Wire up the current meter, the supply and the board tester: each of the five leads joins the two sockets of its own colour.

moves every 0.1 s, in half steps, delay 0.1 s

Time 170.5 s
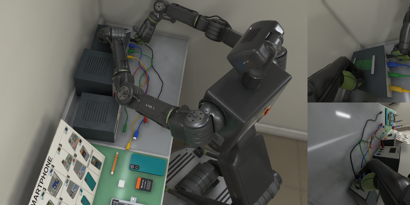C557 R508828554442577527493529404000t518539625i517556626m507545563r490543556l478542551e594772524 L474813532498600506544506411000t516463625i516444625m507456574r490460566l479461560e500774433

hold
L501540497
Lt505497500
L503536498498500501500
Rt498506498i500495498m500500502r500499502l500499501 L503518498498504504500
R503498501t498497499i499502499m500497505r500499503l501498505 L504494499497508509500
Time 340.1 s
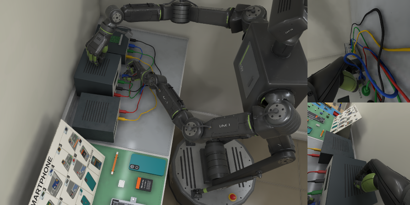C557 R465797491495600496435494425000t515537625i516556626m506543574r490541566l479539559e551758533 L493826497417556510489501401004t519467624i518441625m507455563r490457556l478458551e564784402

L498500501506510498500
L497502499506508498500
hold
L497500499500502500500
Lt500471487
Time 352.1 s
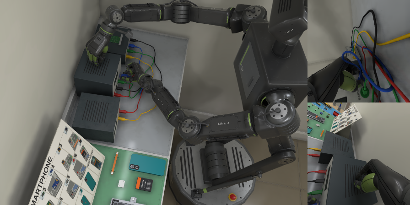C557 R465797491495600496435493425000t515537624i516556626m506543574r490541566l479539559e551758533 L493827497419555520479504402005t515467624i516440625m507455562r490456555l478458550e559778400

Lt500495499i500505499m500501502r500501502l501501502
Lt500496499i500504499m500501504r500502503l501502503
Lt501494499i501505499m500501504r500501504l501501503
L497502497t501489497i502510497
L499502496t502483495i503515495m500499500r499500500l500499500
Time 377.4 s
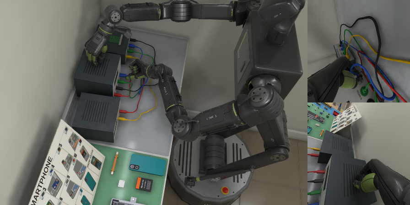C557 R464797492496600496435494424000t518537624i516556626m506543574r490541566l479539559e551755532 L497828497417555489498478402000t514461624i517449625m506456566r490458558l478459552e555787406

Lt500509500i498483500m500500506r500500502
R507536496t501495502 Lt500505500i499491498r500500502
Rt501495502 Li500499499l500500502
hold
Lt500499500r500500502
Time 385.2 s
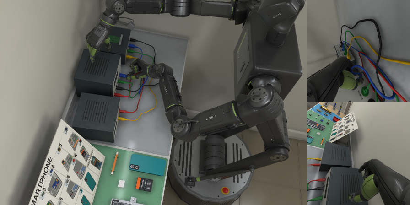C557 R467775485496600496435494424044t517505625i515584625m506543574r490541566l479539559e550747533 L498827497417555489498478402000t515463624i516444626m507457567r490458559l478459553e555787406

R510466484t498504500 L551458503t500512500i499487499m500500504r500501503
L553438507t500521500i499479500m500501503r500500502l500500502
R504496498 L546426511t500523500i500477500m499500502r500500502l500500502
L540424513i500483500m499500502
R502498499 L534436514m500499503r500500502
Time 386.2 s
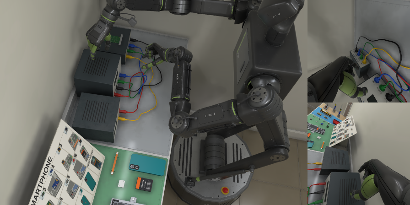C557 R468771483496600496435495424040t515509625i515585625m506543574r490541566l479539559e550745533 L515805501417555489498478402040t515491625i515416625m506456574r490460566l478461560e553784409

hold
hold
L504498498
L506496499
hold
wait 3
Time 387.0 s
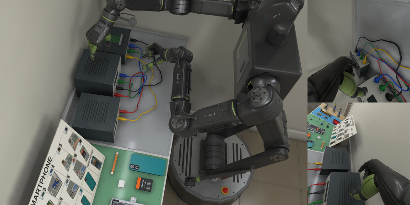C557 R468771483496600496435495424040t515509625i515585625m506543574r490541566l479539559e550745533 L515804501417555489498478402040t515491625i515416625m506456574r490460566l478461560e553785410

hold
hold
hold
hold
hold
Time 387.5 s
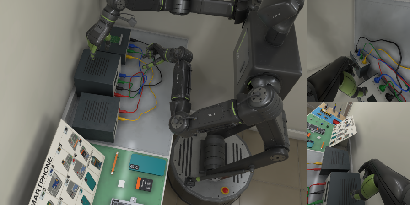C557 R468771483496600496435495424040t515509625i515585625m506543574r490541566l479539559e550745533 L515804501417555489498478402040t515491625i515416625m506456574r490460566l478461560e553785410

done
